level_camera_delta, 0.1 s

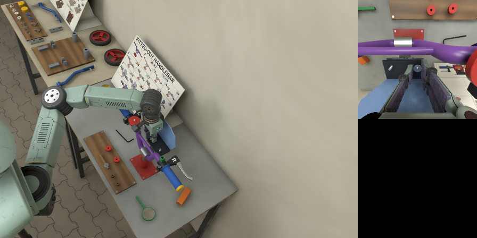R 40 1105 771, 8 99 7, -57 -2 82, 18. Base. Camera 1263, 11 78 62, 99 -14 0

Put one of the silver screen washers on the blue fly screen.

R500503500500500500482 B500500500
